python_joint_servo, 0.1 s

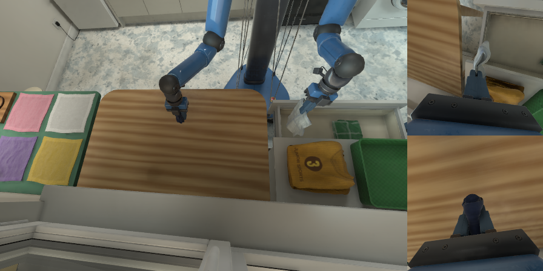R joints 29 16 93 4 -102 -28, 502 -434 225, 14 0 -99, 1 100 0, 22. L joints -7 6 116 15 -105 11, 495 108 289, 25 -28 -93, 8 96 -27, 3. Torso joints 673. Base. Camera 863 -202 1028, -31 -14 -94, -7 99 -12
right.servo_j([0.509, 0.282, 1.624, 0.070, -1.787, -0.483])
right.gripper.move(0.022)
left.servo_j([-0.128, 0.106, 2.030, 0.256, -1.834, 0.186])
left.gripper.move(0.003)
torso.move(0.673)
base.move(0.000, 0.000, 0.000)

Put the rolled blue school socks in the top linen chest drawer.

right.servo_j([0.510, 0.282, 1.623, 0.071, -1.787, -0.483])
right.gripper.move(0.020)
left.servo_j([-0.129, 0.106, 2.030, 0.254, -1.834, 0.187])
left.gripper.move(0.000)
base.move(0.000, 0.005, 0.000)
